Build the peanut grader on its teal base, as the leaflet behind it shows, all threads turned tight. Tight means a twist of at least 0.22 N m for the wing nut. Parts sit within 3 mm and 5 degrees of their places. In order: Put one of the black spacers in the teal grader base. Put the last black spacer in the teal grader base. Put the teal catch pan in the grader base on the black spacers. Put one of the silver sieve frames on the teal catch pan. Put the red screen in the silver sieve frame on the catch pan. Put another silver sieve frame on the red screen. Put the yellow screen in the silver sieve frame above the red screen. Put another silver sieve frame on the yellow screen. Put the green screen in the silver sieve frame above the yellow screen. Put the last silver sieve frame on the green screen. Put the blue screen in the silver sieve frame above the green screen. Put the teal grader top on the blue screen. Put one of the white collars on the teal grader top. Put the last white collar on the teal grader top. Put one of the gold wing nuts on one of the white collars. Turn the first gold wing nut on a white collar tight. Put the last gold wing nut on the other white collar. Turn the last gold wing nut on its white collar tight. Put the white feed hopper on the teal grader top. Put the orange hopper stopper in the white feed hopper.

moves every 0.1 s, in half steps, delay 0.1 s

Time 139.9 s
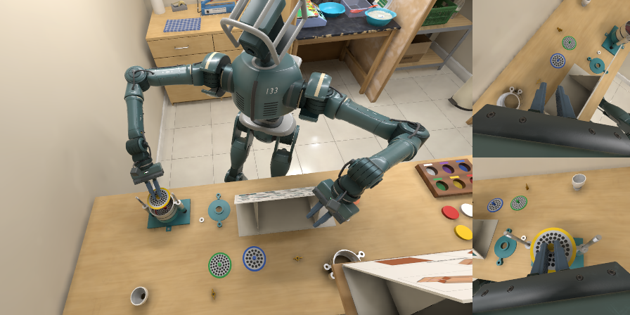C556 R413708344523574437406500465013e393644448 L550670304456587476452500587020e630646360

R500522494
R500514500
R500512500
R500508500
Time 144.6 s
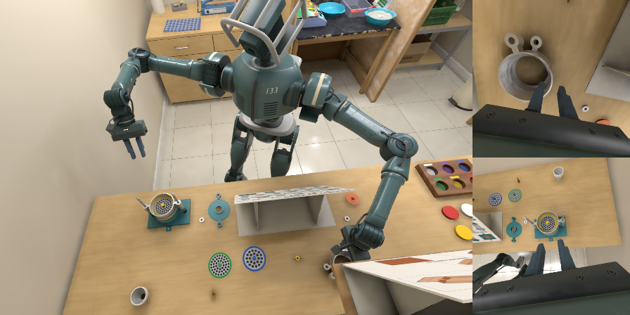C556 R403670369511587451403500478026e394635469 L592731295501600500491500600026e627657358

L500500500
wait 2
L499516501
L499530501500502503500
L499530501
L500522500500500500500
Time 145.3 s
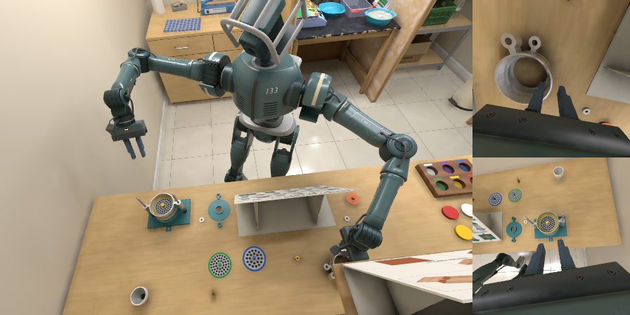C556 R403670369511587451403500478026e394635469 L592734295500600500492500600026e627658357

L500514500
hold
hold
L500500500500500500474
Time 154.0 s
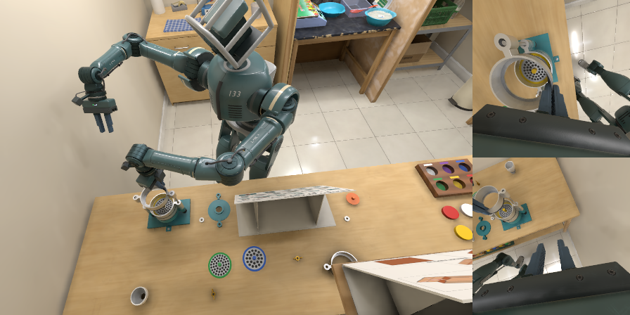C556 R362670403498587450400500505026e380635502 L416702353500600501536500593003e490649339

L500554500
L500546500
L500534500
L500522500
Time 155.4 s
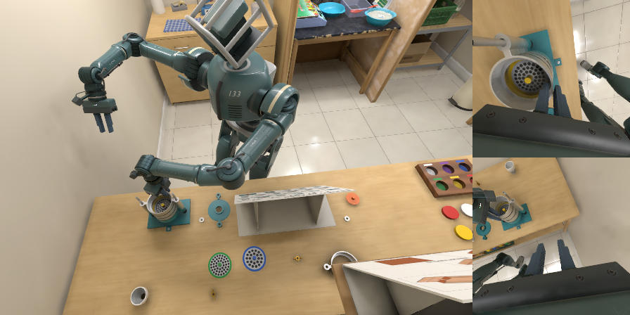C556 R362670403498587450400500505026e380635502 L416716353499600500536500593015e490657340

hold
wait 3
L500496500
L500482500
L500462500
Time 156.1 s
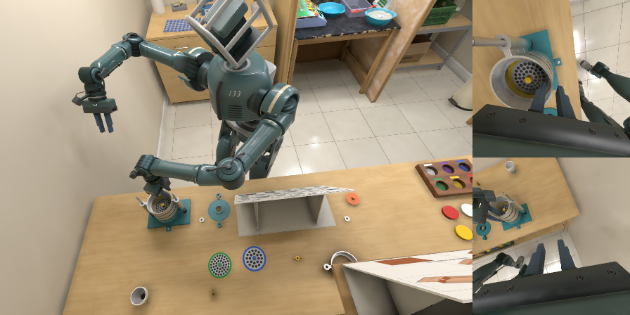C556 R362670403498587450400500505026e380635502 L416715353499600500536500593020e490657340

L500436500
L501414498
L510412492502498501500
L524420482502496504500
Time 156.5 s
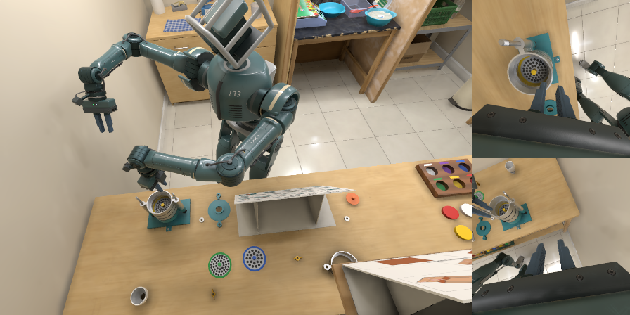C556 R362670403498587450400500505026e380635502 L416700353499600500536500593020e490650339

L549430465505490508500
L570440448504484512500
L582450439505480515500
L587460435505476518500
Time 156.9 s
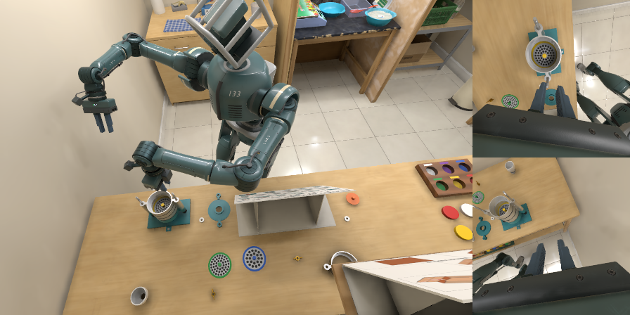C556 R362670403498587450400500504026e380635502 L428685344491600502527500596020e503644331

L587468435504474519500
L586472434503474521500
L588474431503474521500
L591476430503474521500
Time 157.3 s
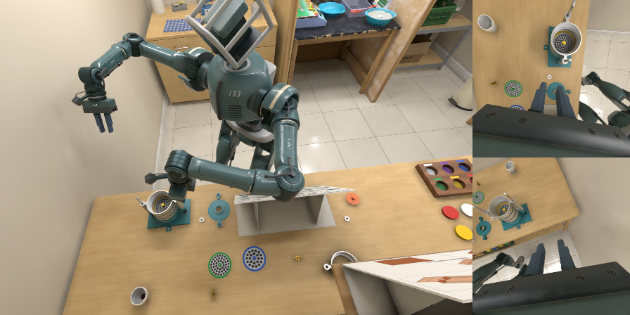C556 R362670403498587450400500504026e380635502 L448678329475597502508500600020e530645323

L590480432500474522500
L589480429499474521500
L588482431500478519500
L586484434499480516500
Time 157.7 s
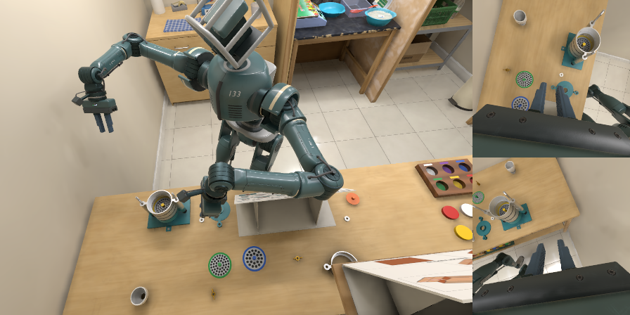C556 R362670403498587450400500504026e380635502 L468673314459591495488500599020e557648325

L575488444497484512500
L562490452496488509500
L542494468498492506500
L525498480
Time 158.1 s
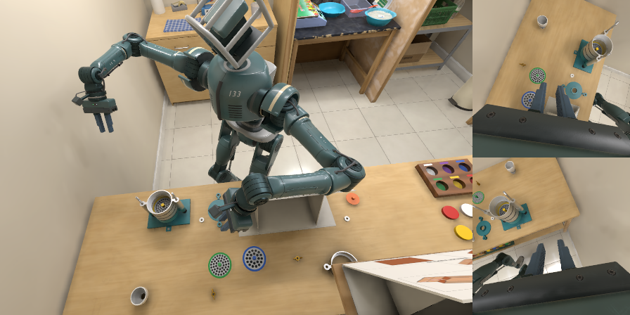C556 R362670403498587450400500504026e380635502 L483670302452587489477500597020e575649331

L511500490
hold
hold
hold
B499502504
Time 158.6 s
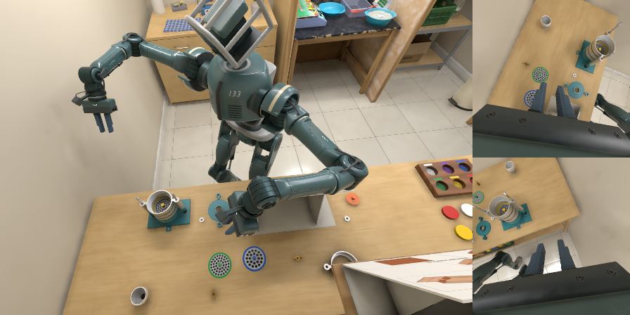C556 R362670403498587450400500505026e380635502 L486670300452587488477500597020e577649333

B496506514
B492512527
B489518541
B485523554
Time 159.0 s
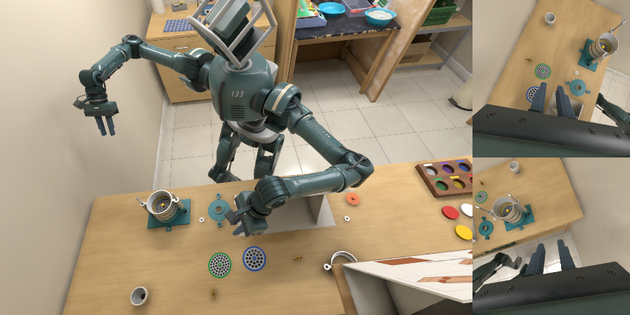C556 R366670397500586450400500500026e380635496 L494670300452587486473500596020e585649336

B483526563
B481528568
B480529570
B480529571
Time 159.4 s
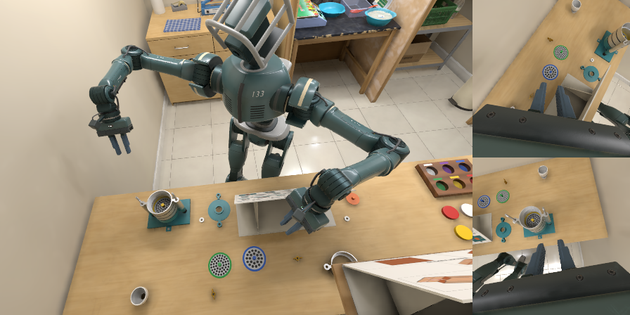C556 R392670371509587451402500482026e387635472 L535670299456587478455500589020e617649352

B481528568
B482526562
B485522552
B489516540
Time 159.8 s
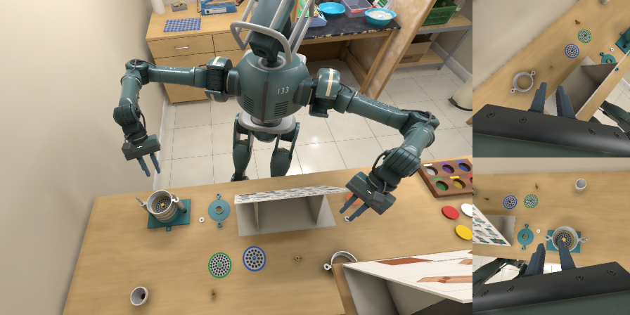C556 R425670349519587454408500462026e399635446 L581670309461587469438500578020e650649377

B493511527
B497505513
hold
hold
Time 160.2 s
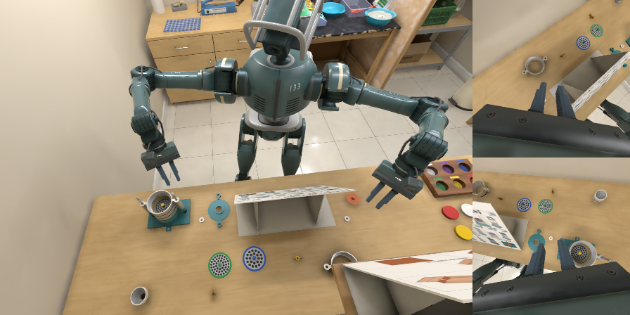C556 R441670342523587456411500454026e406635436 L599670316464587466431500572020e662649390

hold
hold
R508512489500502500508
R513528478
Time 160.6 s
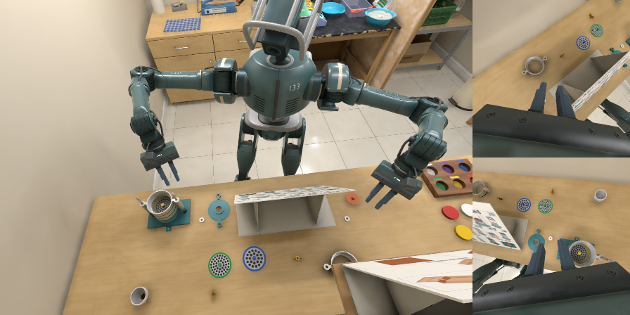C556 R440670342523587456411500454026e405635436 L598670316464587466431500572020e661649390

R524552459500506500500
R533570441500510500500
R540580433500512500500
R543586429498512501500e529492420
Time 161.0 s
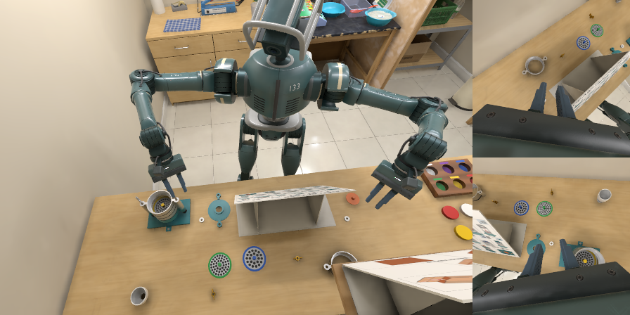C556 R445681333521587455409500458034e407634428 L598670316464587466431500572020e661649390

R543588429498514501500
R542588427498516501500
R542586427498518501500
R543586429498518501500
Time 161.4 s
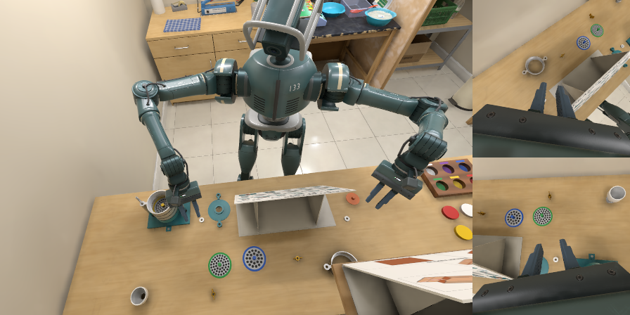C556 R454700317516587453405500468034e415634409 L598670316464587466431500572020e661649390

R543586429497516499500
R543586429499516498500
R543584429500516500500
R542580432498514501500e581550434
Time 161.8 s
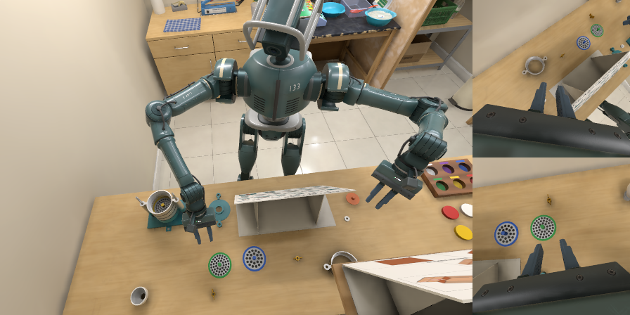C556 R463719302510587451402500480034e429642390 L598670316464587466431500572020e661649390

R536572439498510501500
R528558450497508499500
R519538466
R512522478498504501500
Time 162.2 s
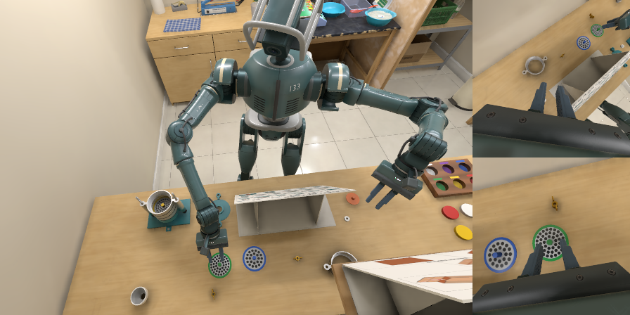C556 R471735289506587451401500489034e445654378 L599670316464587466431500572020e661649390

R504510491
R499504498500500500500
hold
hold
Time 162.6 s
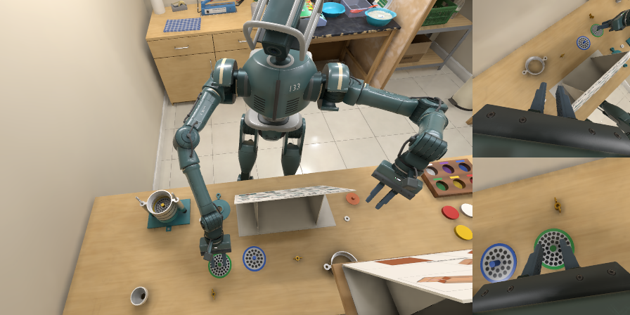C556 R472738286505587450400500490034e449658377 L598670316464587466431500572020e661649390

hold
hold
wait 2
R501512502
R501526502
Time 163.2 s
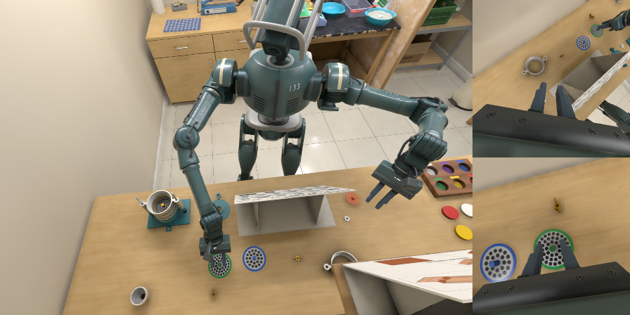C556 R472739286505587450401500490034e449658377 L598670316464587466431500572020e661649390

R503530501
R503522501
R500510500
hold
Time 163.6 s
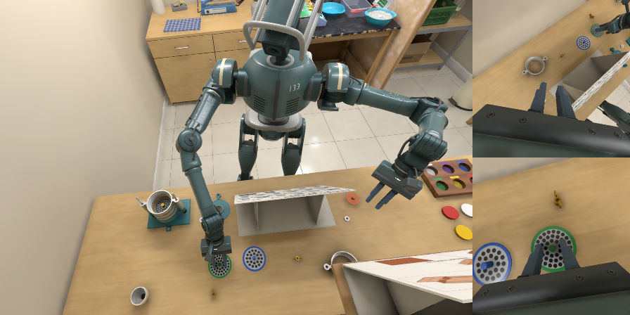C556 R473744286505587450401500490034e450662377 L598670316464587466431500572020e661649390

hold
R500502500500500500466
hold
R500500500
hold
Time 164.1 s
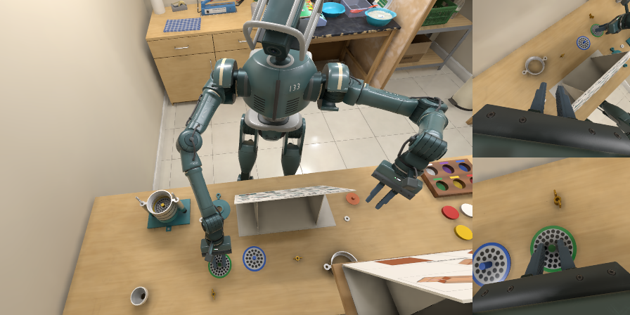C556 R473744286505587450401500490021e451662377 L598670316464587466431500572020e661649390

hold
hold
hold
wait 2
R498482501
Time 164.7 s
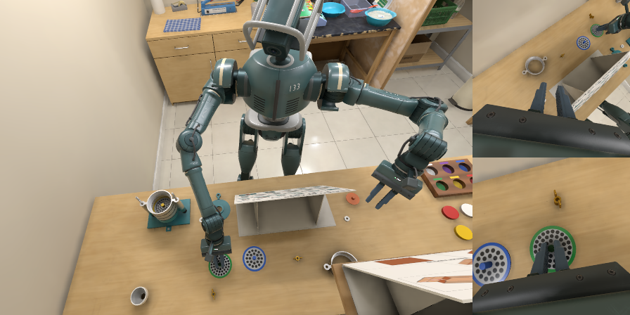C556 R473744286505587450401500490013e451662377 L598670316464587466431500572020e661649390

R494460505
R479432520
R464414536
R452404547
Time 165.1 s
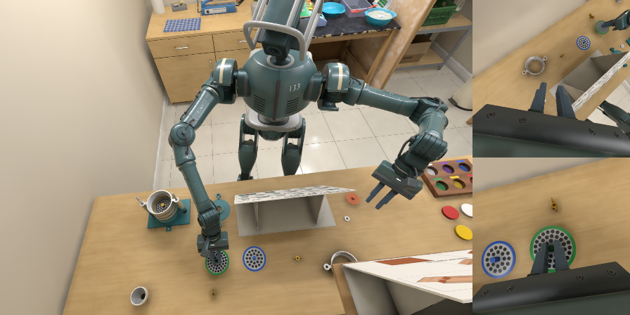C556 R469733289505586450400500490013e445655378 L598670316464587466431500572020e661649390

R446408557
R439408562e431432562
R438414563503502501500e434442574
R433418567e435460580
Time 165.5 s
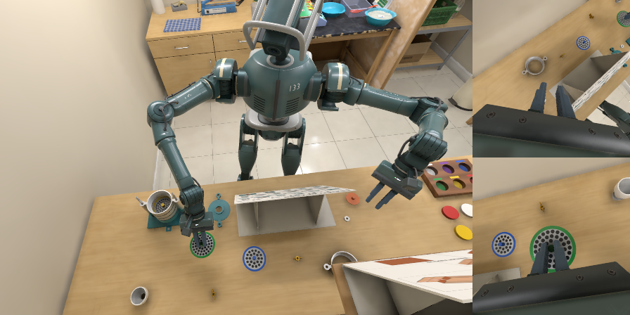C556 R458713301505586450400500490013e429640390 L598670316464587466431500572020e661649390

R432420570e439468587
R431426571e445478591
R428428575e449488595
R424434576e454500600
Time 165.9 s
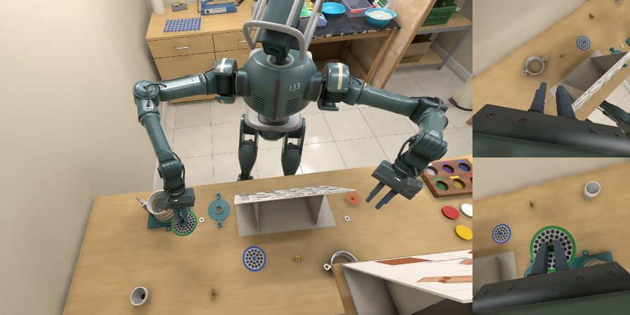C556 R443696317504586450400500490013e416632409 L598670316464587466431500572020e661649390

R423442577e460512599
R418450582e466524600
R419466584e473536597
R423494579e480546589
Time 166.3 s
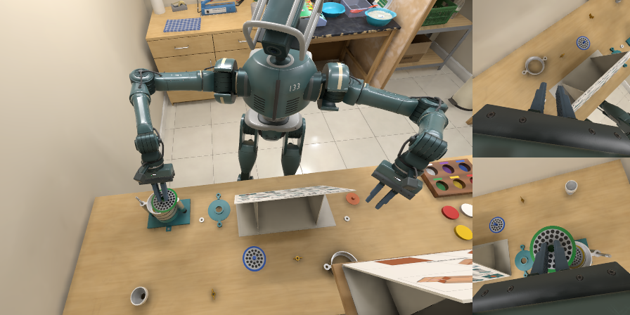C556 R426684334505586450400500490013e407634431 L598670316464587466431500572020e661649390

R436522568502500499500
R453550549
R472564528
R487556513
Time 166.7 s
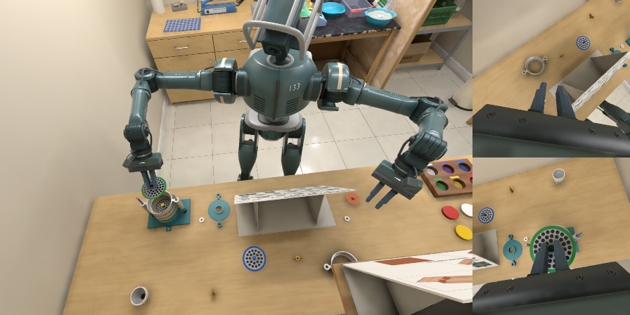C556 R414690347505586450400500490013e403644448 L598670316464587466431500572020e661649390

R496534504
R500516500
hold
R500500500
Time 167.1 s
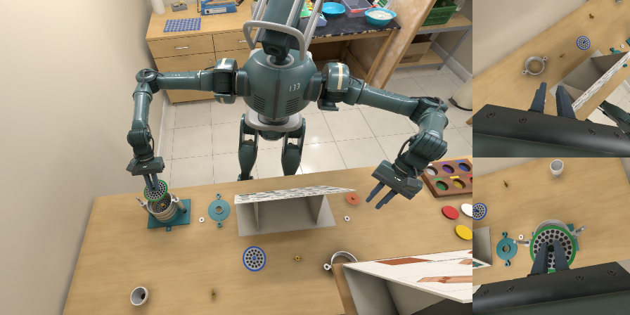C556 R413697348505586450400500490013e403647449 L598670316464587466431500572020e661649390

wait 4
R502516486
R503532471
R503542467
R504544473e501502466
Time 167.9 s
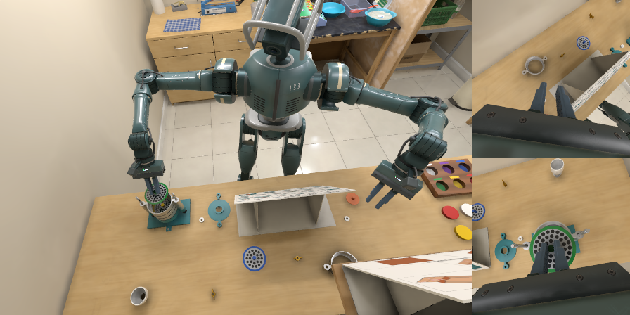C556 R413700345505587450400500490013e403645446 L598670316464587466431500572020e661649390

R504532485
R502520495
R502512499
R500514500
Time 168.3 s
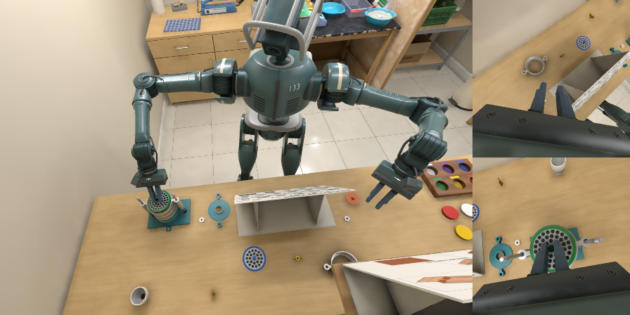C556 R414707341505587450400500491013e404646441 L598670316464587466431500572020e661649390

hold
hold
hold
hold
hold
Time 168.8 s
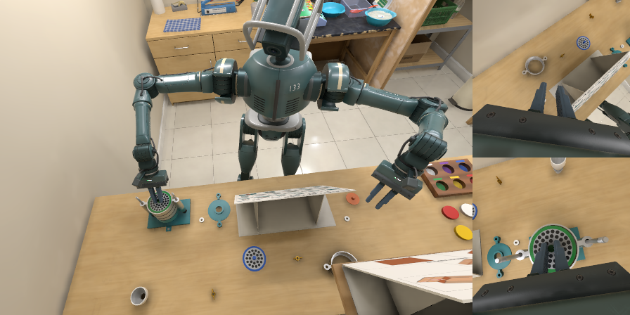C556 R414709341505587450400500491013e404646441 L598670316464587466431500572020e661649390

hold
R498500501
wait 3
R500512500
R500524500
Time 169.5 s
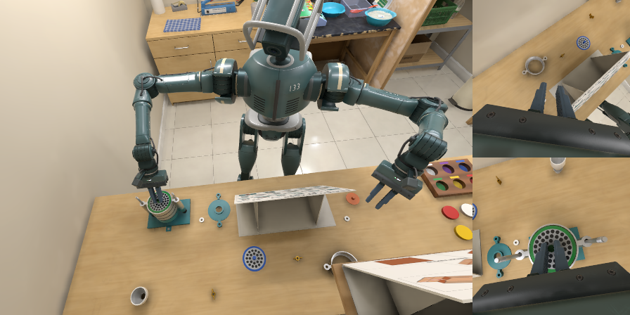C556 R414709341505586450400500491013e404646441 L598670316464587466431500572020e661649390

R500526500
R501520502
hold
R500502500
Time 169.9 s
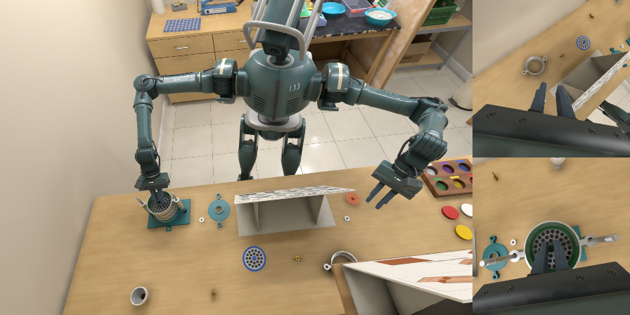C556 R414715341505587450400500491013e404647440 L598670316464587466431500572020e661649390

hold
R500500500
R500500500500498500513
hold
hold
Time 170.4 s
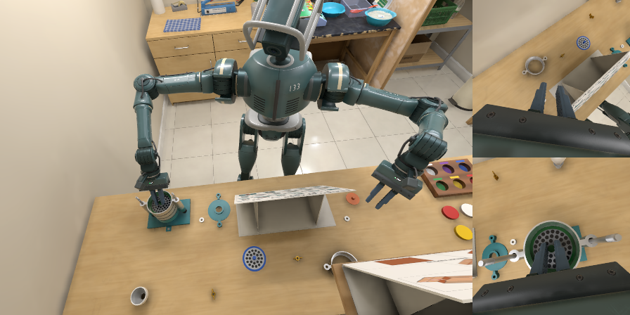C556 R413714341505587450401500490019e404647440 L598670316464587466431500572020e661649390

hold
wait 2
R500496500 L500498500500500500506
R502482499500502500500 L497484499502496499500
R504464500 L493468499501490497500
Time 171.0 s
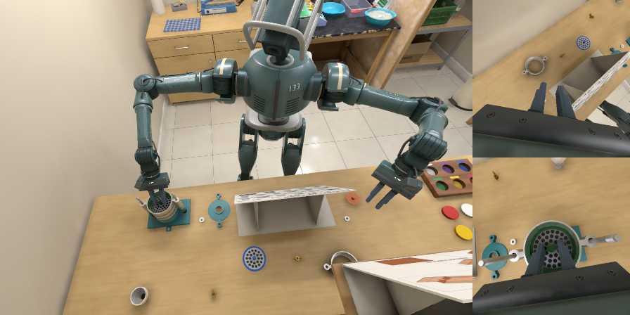C556 R413714341505587450401500490026e404647440 L598670316464587466431500572024e661649390

R513436500500502500500 L477456498503480496500
R525410501500502500500 L458454497506472495500
R540402500500504500500 L436480492508464494500
R553402498500504500500 L420514489510454493500
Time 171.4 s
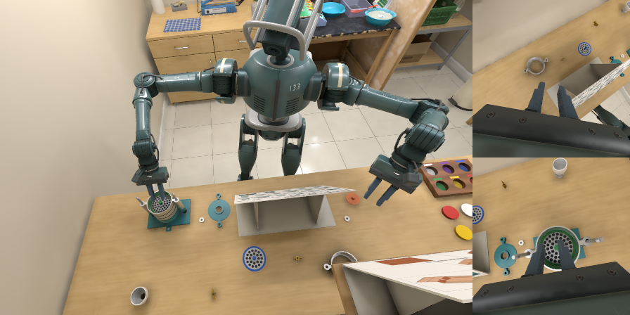C556 R417701341504586450400500491026e404645442 L593661315471589464421500562026e656646383

R563402500500504500500e505466484 L420552484512444492500
R567408500500504500500e507462478 L432580481514438493500
R563424500500504500500 L453600479516432496500
R554442500 L470612477517428498500
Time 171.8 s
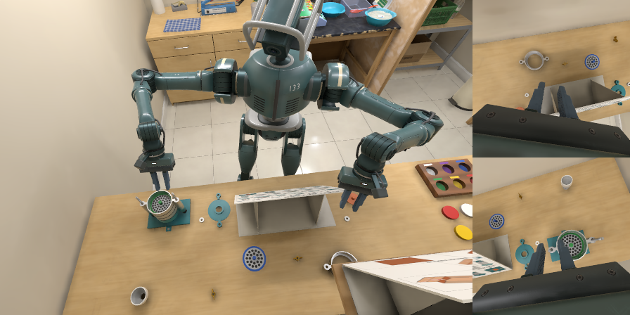C556 R429680341502586450400500494026e404639439 L577671312490593465404500526026e642645368

R536462500 L492612475518428500500
R522478500 L506612477517428503500
R511490499 L521612476516428505500e473540487
L533608472515430508500e484538495
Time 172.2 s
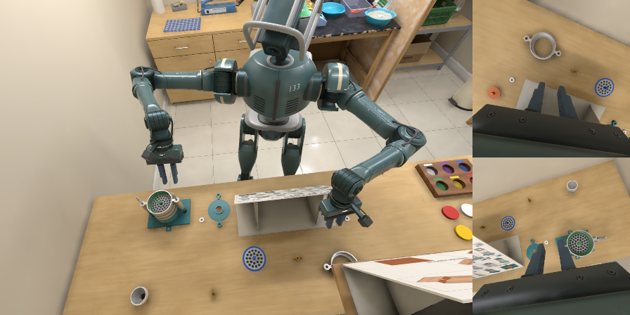C556 R438670342502587450400499496026e406635435 L574696307506597478404500471026e631654360

L543604474513432509500
L552602474512436510500
R500498500500502500500 L557594471510442511500
L560584472507450510500
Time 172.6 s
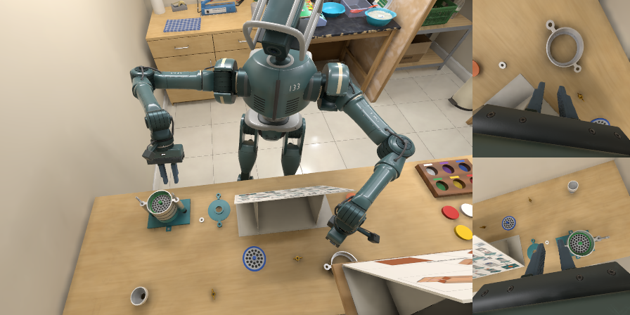C556 R438670341502587450400500495026e406634435 L583720300507600494431500427026e628663360

R500500500 L554568477505462509500
L547552483503472505500
L534532487502482504500
L521518492499490503500
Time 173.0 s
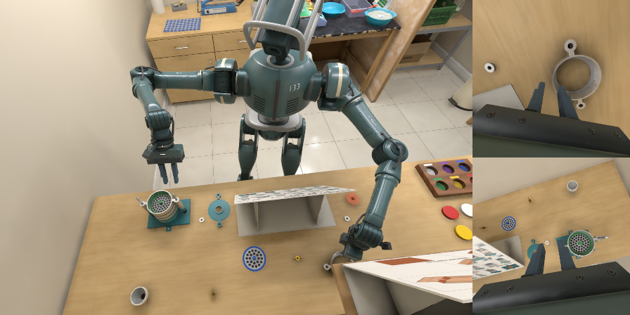C556 R439670341501587450400499496026e406634435 L595735295501600500457501410026e628669361

L510508497
hold
L502500499
hold
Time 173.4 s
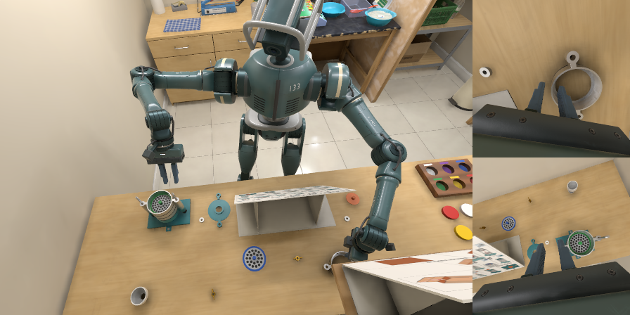C556 R438670342501587450400499496026e406634435 L598738294500600500461500408026e628671362

hold
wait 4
L497500499
hold
hold
